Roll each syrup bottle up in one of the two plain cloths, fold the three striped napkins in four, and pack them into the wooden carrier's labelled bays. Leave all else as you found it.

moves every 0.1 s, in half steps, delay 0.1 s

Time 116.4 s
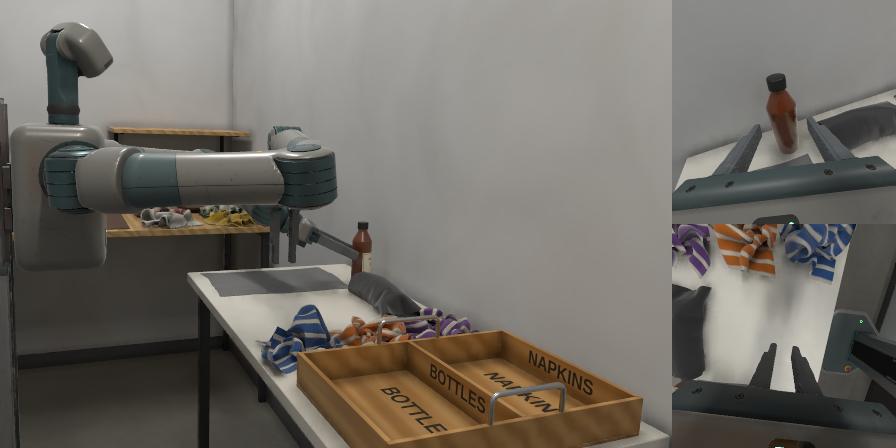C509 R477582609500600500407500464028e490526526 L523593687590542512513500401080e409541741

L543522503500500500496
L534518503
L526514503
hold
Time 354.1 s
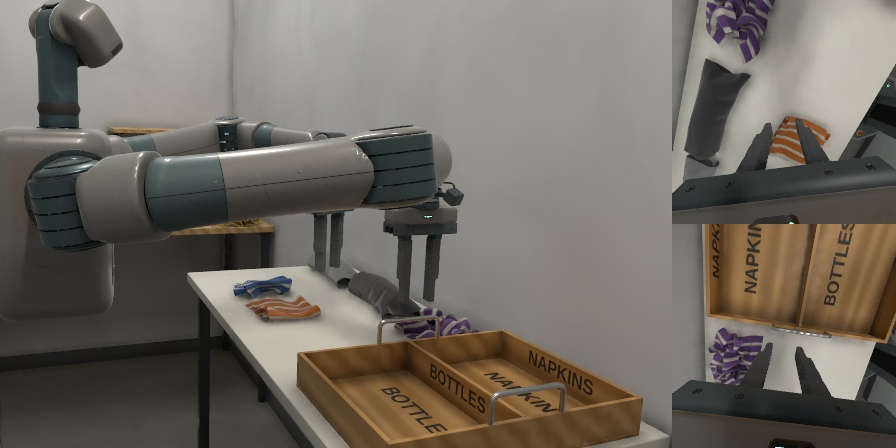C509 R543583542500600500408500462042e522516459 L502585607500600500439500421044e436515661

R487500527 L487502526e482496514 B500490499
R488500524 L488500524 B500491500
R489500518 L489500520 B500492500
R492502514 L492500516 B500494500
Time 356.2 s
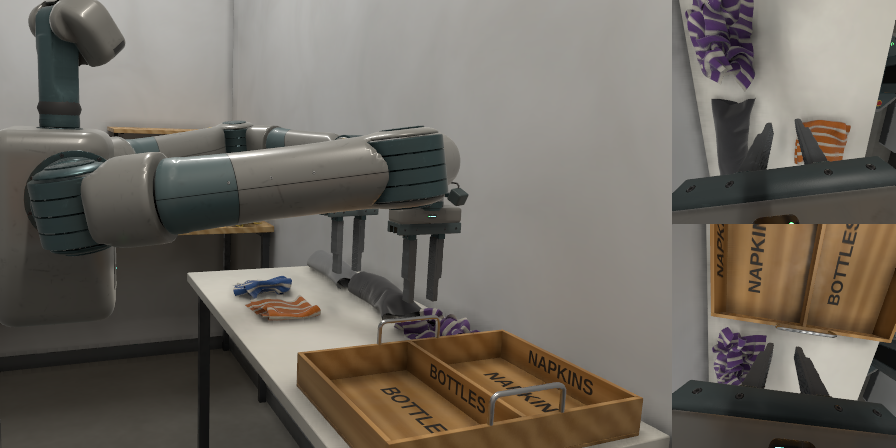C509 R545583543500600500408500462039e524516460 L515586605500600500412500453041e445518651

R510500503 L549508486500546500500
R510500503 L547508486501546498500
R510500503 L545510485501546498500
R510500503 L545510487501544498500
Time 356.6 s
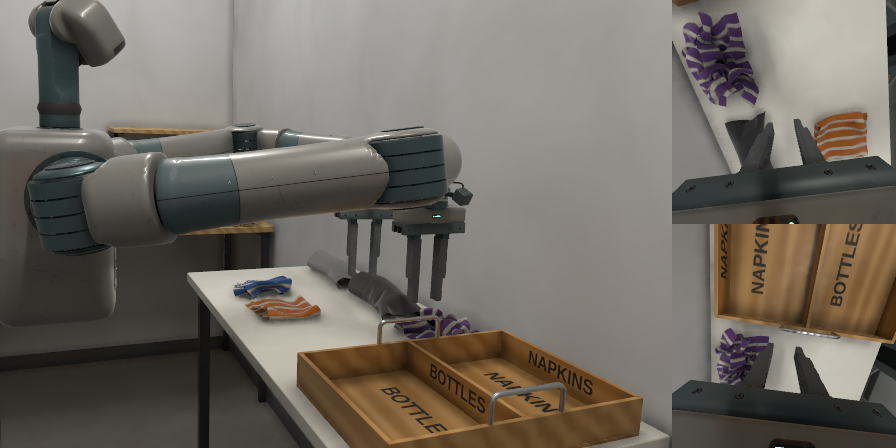C509 R547583543500600500408500462039e524516461 L522587603499600500403499475038e450519647

R509500504498500499497 L543510486501542498497
R510500503 L543512486501542498500
R510500503 L543516485500544500500
R510502503 L545518485500546500500
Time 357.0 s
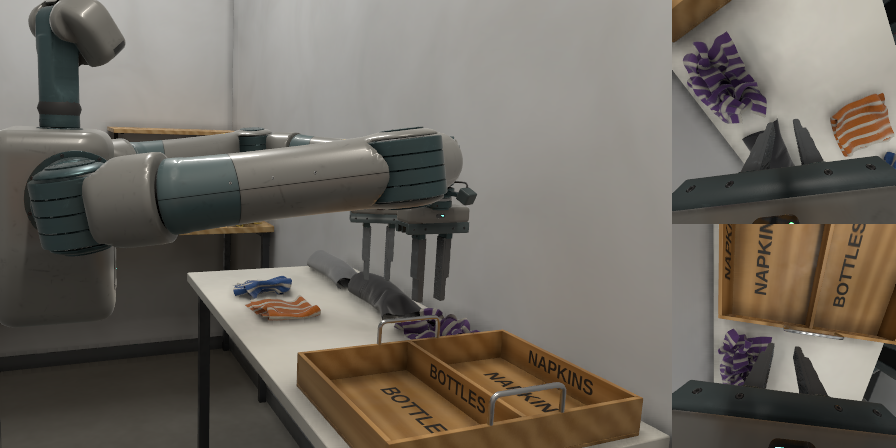C509 R549583544500600500408500462036e524517463 L531589601500600500400500504035e456522639

R510502503 L548520484501548498500e535510453
R510500503 L545522485501546498500
R509500504500500500497 L541524484501544498497
R509500504502500499497 L535526484501538498500
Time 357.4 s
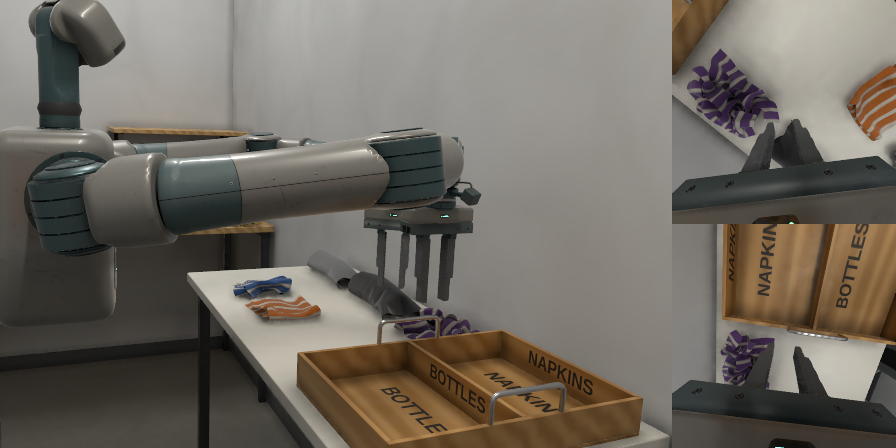C509 R551584544500600499408500462036e524517464 L538592599499600500404500528035e461524633

R511500505 L530528487501532498496
R511500505 L524532488501526498500
R509500504500500500500 L520536489501520498500
R509500504 L513540491500514500500
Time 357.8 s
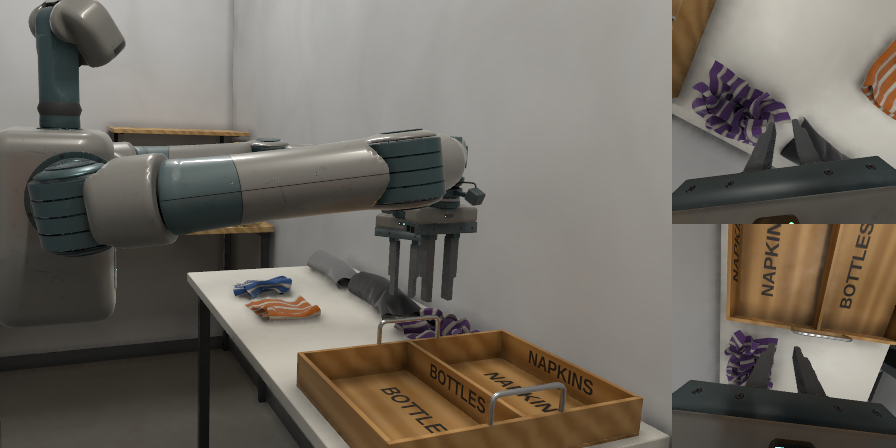C509 R553583546500600501408500462033e524517466 L545597596500600500413500549031e466528626

R508500502 L510538494500508500500
L505526497
R502502501 L501514496501502498500
hold
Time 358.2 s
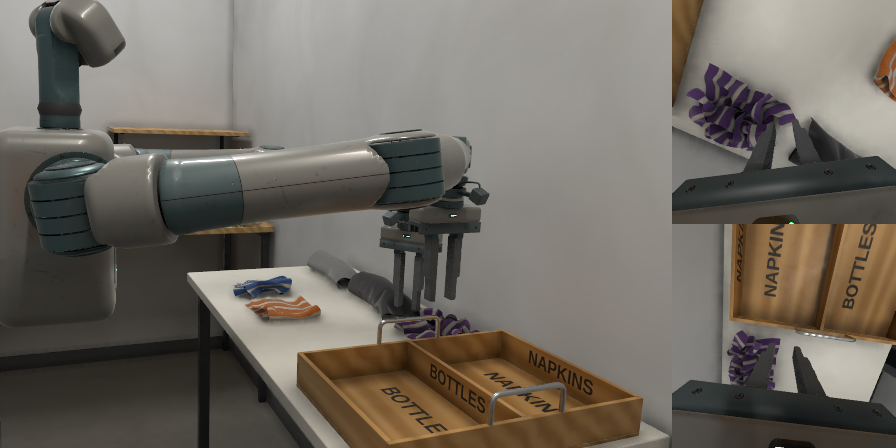C509 R555583546500600500408500462033e524517467 L547603595500600500415500553031e467531625

hold
R498500499 L498500501500500500500
hold
L498500499
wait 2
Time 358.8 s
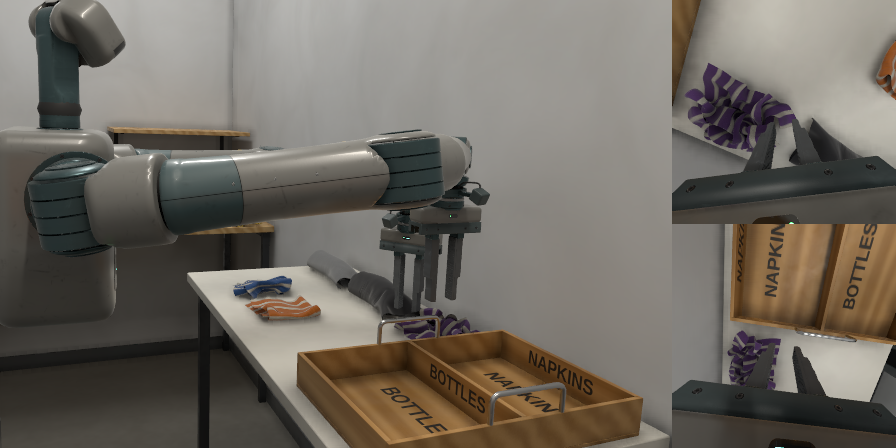C509 R555583546500600500408500462033e524517467 L547603595500600500416500553031e467531625

L499500498
hold
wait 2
L498506499
L499514498
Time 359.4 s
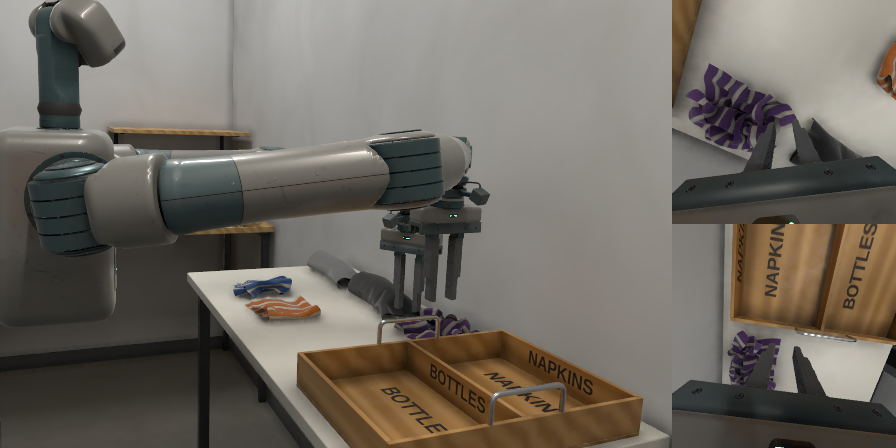C509 R555583546500600500408500462033e524517467 L547603595500600500415500553031e467531624

L499522498
L501524498
L500526500
L500526500
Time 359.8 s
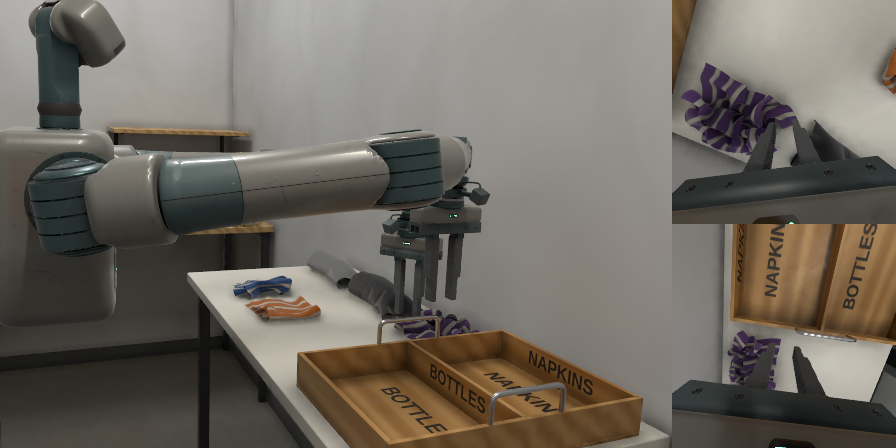C509 R555583546500600500408500462033e524517467 L547607595500600500415500553031e467533624

L498526499
L498524499
L498520499
L498516499
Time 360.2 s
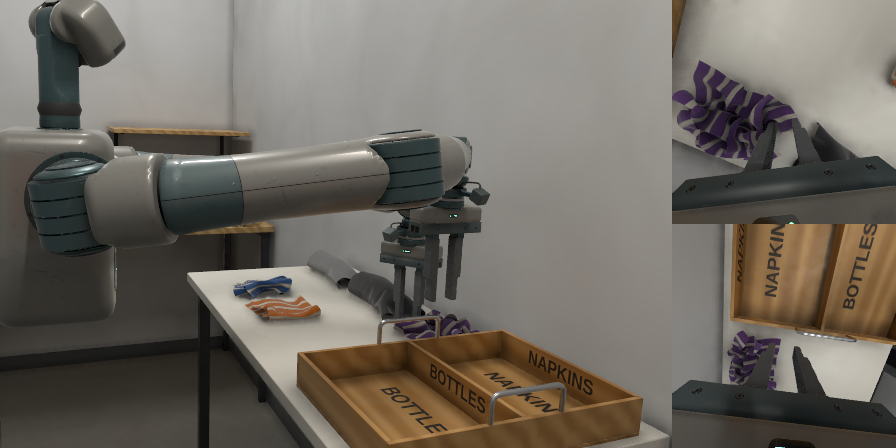C509 R555583546500600500408500462033e524517467 L547611595500600500415500553031e467536624

hold
hold
hold
hold
L500502500500500500493
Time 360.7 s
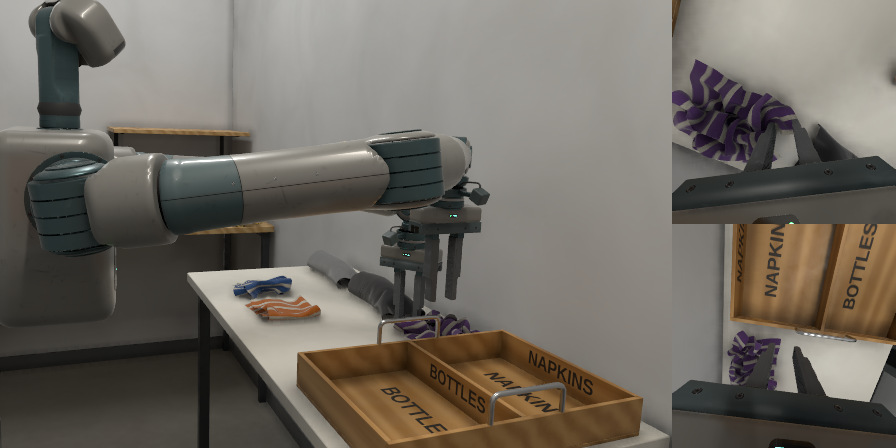C509 R555583546500600500408500462033e524517467 L547612595500600500415500553031e467537624

L502502499500500500490
L503500497500500500490
L503500495500500500491
L503500495e503494490
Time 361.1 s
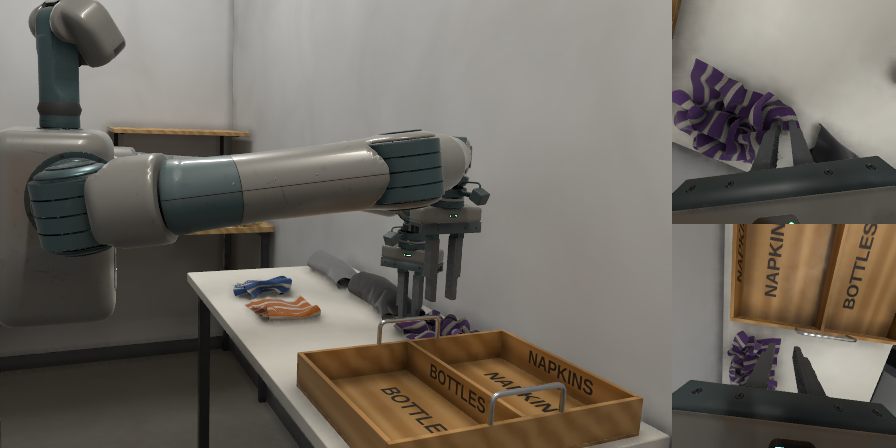C509 R555583546500600500408500462033e524517467 L548612594500600500415500553012e468537623

L505500495500500500494
L505500495500500500494
L505500495
L503500497
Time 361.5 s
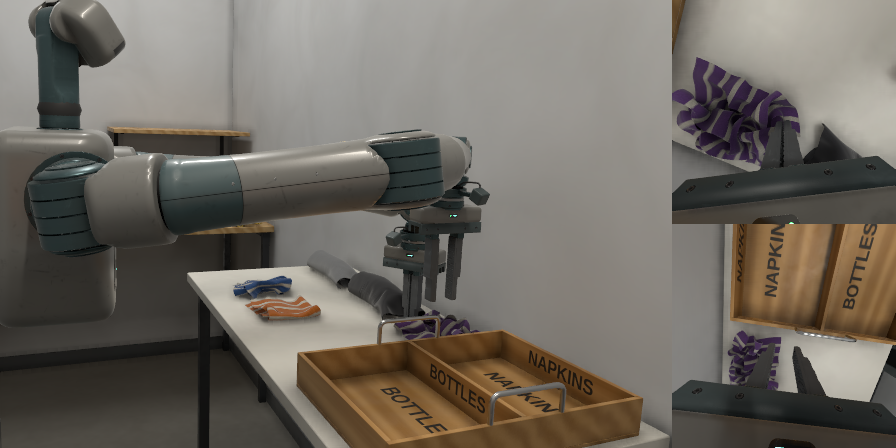C509 R555583546500600500408500462033e524517467 L549612593500600500416500553003e469536621

hold
hold
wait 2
R497510503500498500500 L496496501501492498500
R496518507 L493490504501484498500
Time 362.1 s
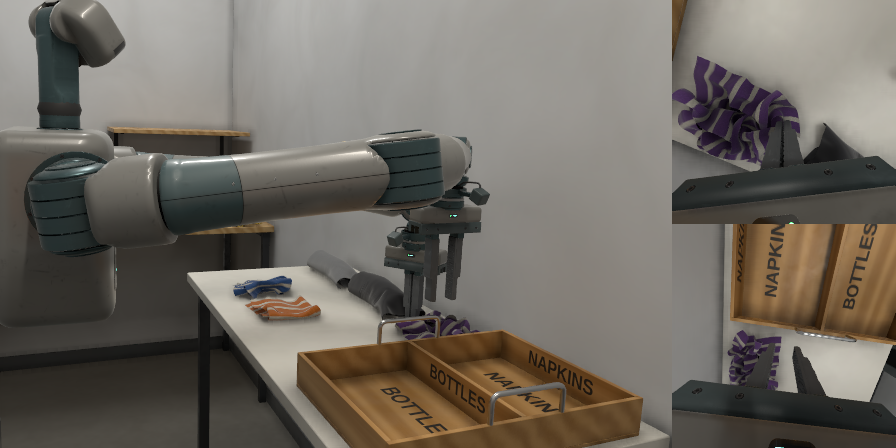C509 R555583546500600500408500462033e524517467 L549612593500600500415500553003e469536620

R493528511498496499500 L490484508501474498500
R493532513 L489482510500468500500
R494536513498496499500 L487484509500464500500
R496536514501494498500 L488486507500460500500
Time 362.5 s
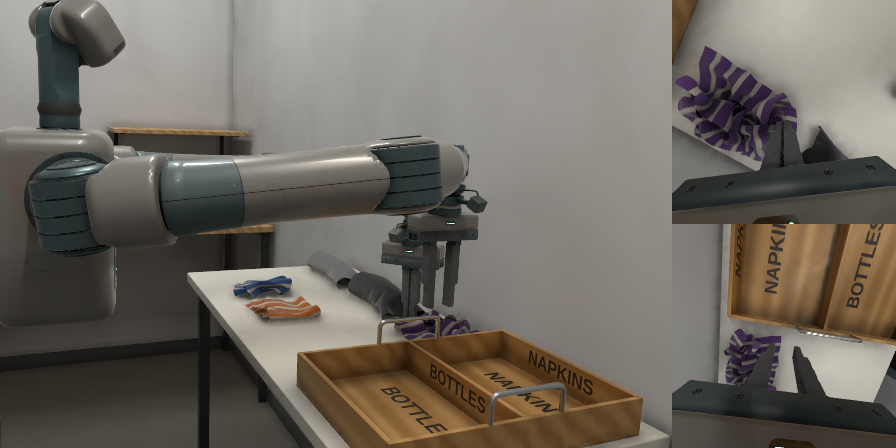C509 R554589548500600499408500460033e524520469 L548610595500600500407500537003e468535623

R496536514 L487488509500458500500
R494536513501494498500 L487488509498458499500
R496538514500494500500 L487490509498456499500e492490516
R498538514 L486490507500456500500
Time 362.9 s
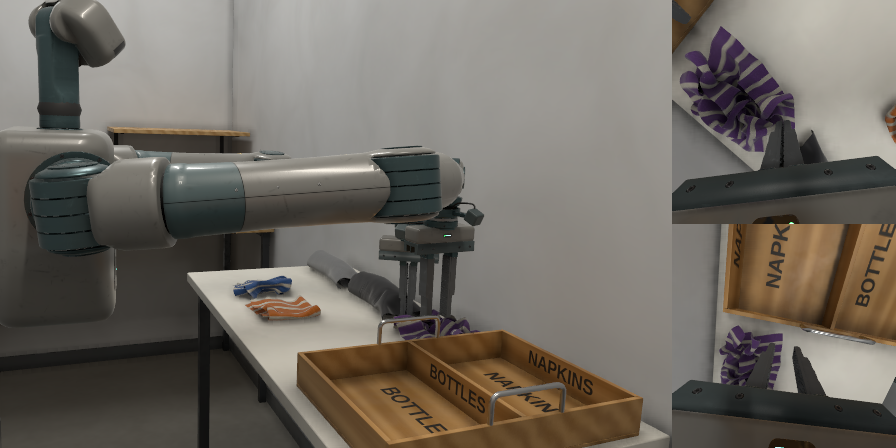C509 R554595550501600499410500457033e525524471 L546607596501600500401501513003e466533626

R501538513500496500500 L488492507500456500500
R501542511 L488494507500458500500
R508542510 L488494507500456500500
R513544512 L488494505500456500500
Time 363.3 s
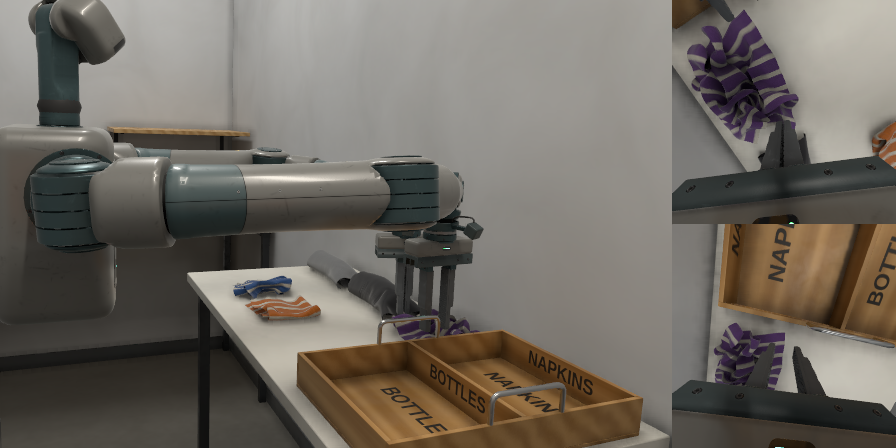C509 R554601552500600499411500455033e525526473 L544606597501600500400501491003e465532628

R517544513 L489494503500460500500
R520542511 L491496504500466500500
R518538511 L493498502500478500500
R515534506
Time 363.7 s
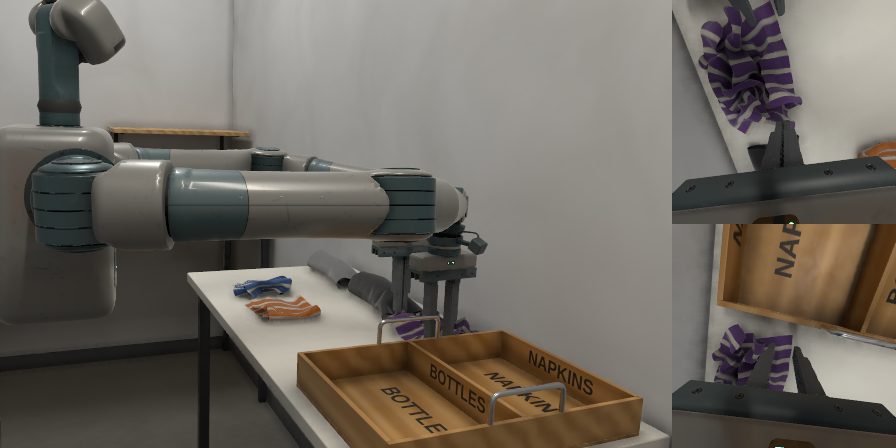C509 R558609555500600499411500455033e524532478 L543605598501600500406501467003e464532630

R511528505
R507520504
R503514503
hold
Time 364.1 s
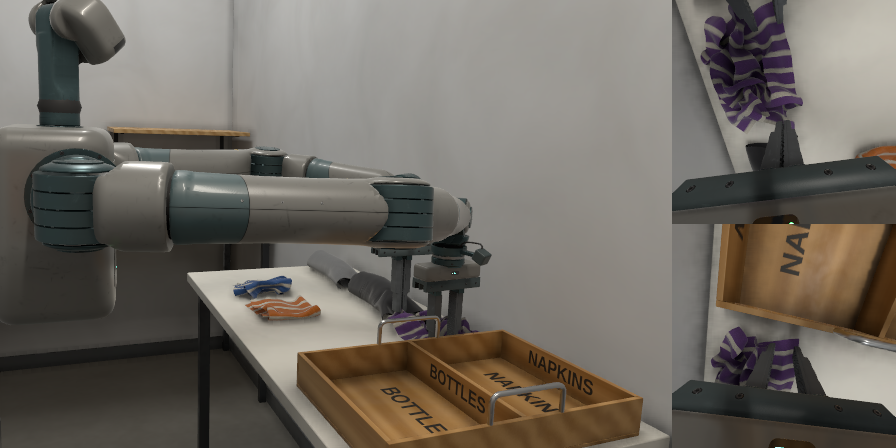C509 R560613556500600499411500455033e524534480 L543605598501600500406501465003e463532630

hold
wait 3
R499498498
hold
hold
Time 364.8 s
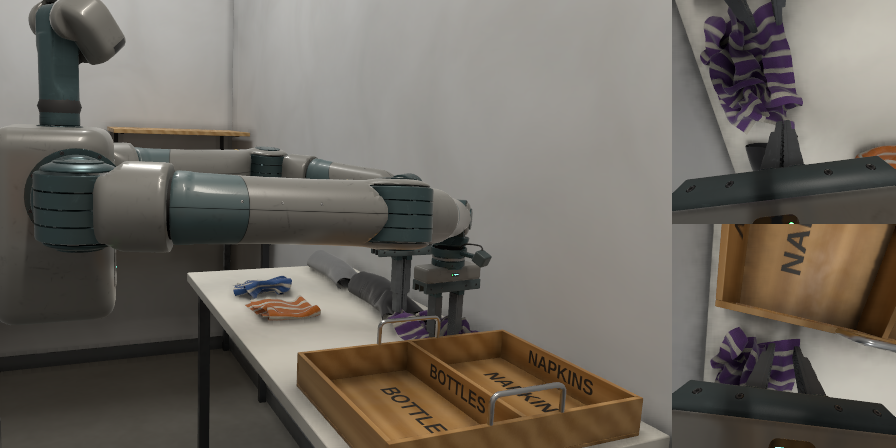C509 R560613556500600499411500455033e524534479 L543605598501600500406501466003e464532630

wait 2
R498504499
R498506499
R498508499
R498508499
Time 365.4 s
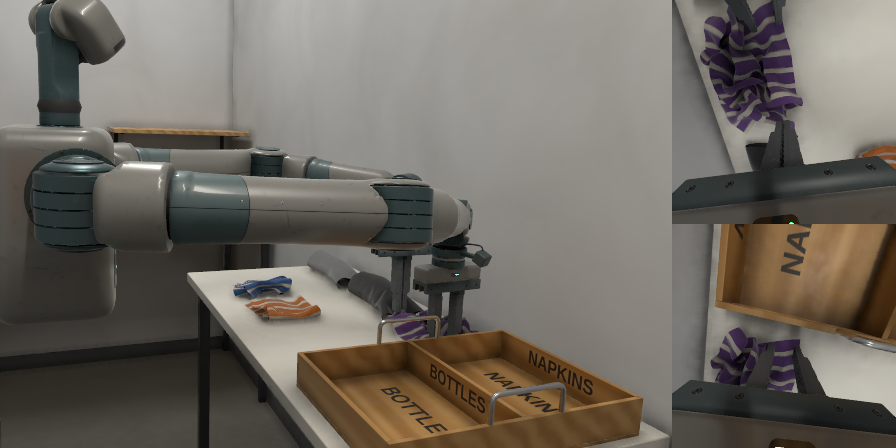C509 R560613556500600499411500455033e524534479 L543605598501600500406501466003e464532630

hold
R498508499500500500496
hold
R500508500500500500495
R502508501
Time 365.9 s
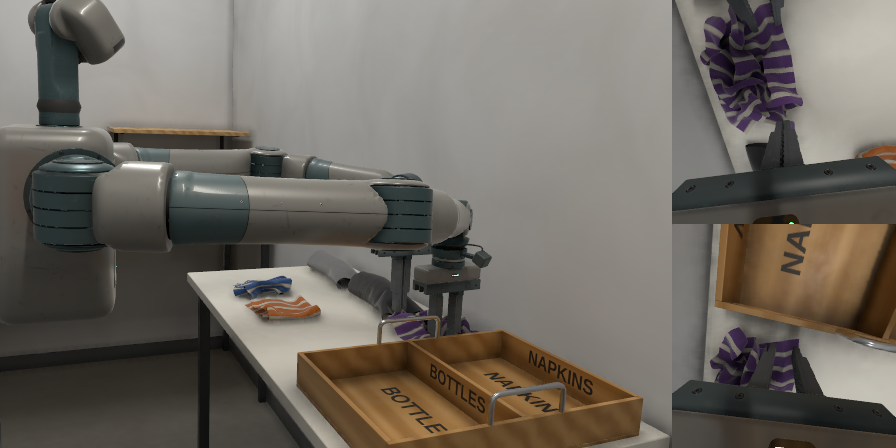C509 R560613556500600499411500455024e524534480 L542605598501600500406501466003e464532630

R502508501500500500497
R504508501
R504508501501500498495
hold
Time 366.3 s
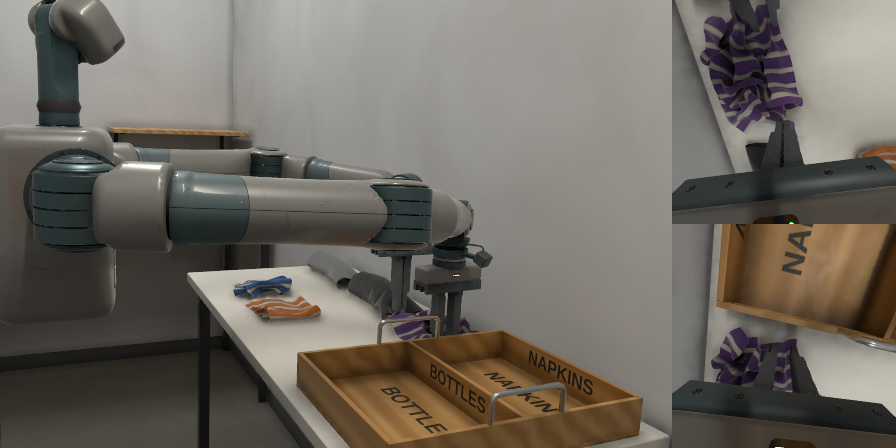C509 R560613556500600500411500455021e524535480 L542605598501600500406501466003e464532630

R502506501500500500496
R504508501500500500500
R504506501500500500494
R504506501500500500494
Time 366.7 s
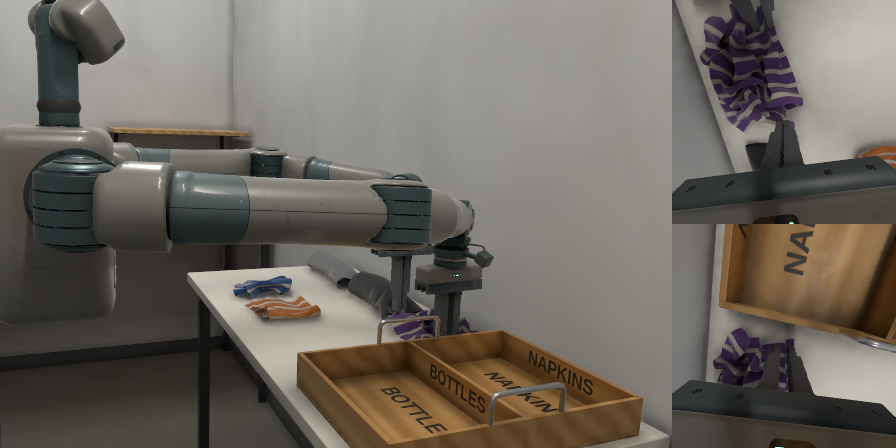C509 R561613556500600500411500455003e524535481 L542605598501600500406501466003e464532630

R504508501500500500495
R504508501
hold
hold
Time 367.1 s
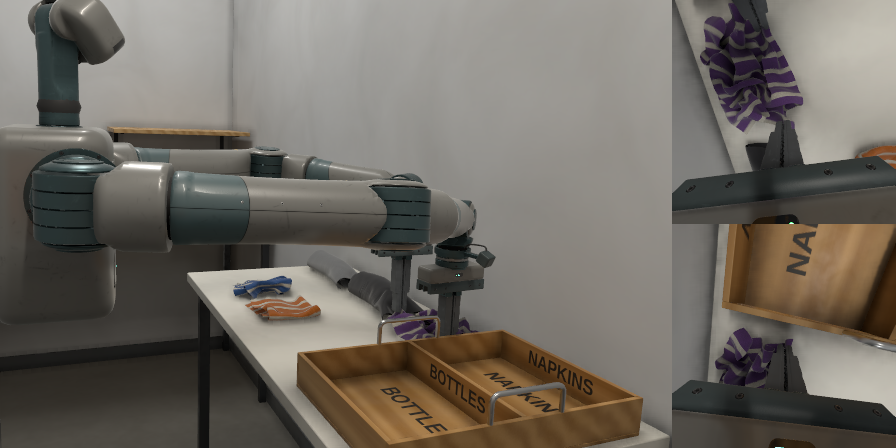C509 R562613557500600500411500455002e524535482 L542605598501600500406501466003e464532630

hold
R499488498501502498500 L498494499500498500500e498490499
R495466497501504496500 L496486499501496498500
R493442494503506495500 L494474500501496496500
R487424493503506495500 L492466498501496496500
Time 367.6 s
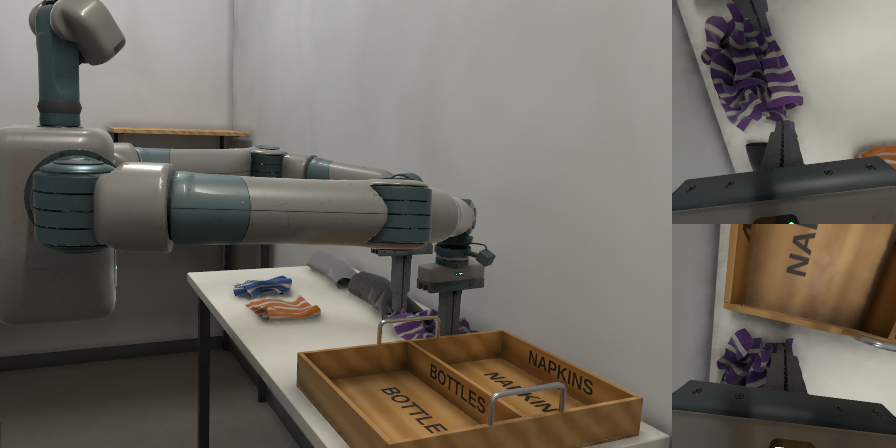C509 R562611557502600500410501456002e524532480 L543604598501600500407501464003e463530631

R486416490503508497500 L490460499501496496500
R482412489501508496500 L488456499501496496500
R480414489501506496500 L485450500501496496500
R476416488501504496500 L482448499
